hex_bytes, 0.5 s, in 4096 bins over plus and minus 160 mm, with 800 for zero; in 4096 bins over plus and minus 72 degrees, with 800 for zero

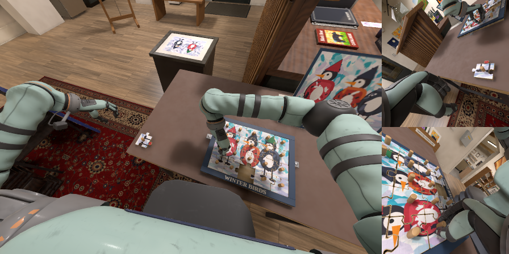R 101 498 182, 0 100 -4, 32 -4 -95, 8, tips 12 27 104, 20 48 106, 5 47 106. L -346 417 291, 0 100 0, -77 0 -64, 27, tips 13 -20 104, 20 -59 105, 5 -59 106. Camera 529, -4 87 50, 100 4 0

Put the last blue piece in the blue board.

7927EC62B7FD807864A997FE7A080180287A80080089A802829C11800800800800A97800800800800800800800800800
